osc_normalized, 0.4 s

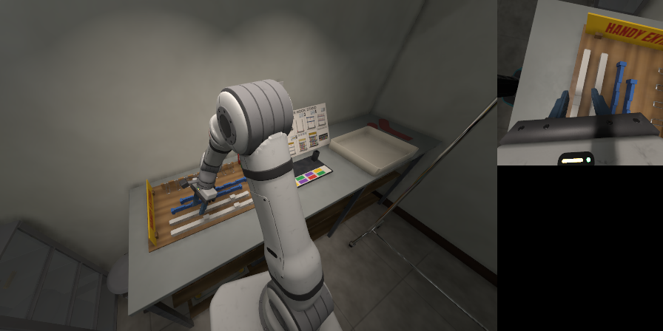R 448 233 125, -14 38 -91, 87 48 7, 42. Base. Head -14 41. Camera 5 129 715, 73 -18 -66, -24 -97 0

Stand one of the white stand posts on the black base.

[0.015, 0.002, -0.196, 0.101, 0.118, -0.351, 0.23, 0.000, 0.000, 0.000, 0.000, 0.000]
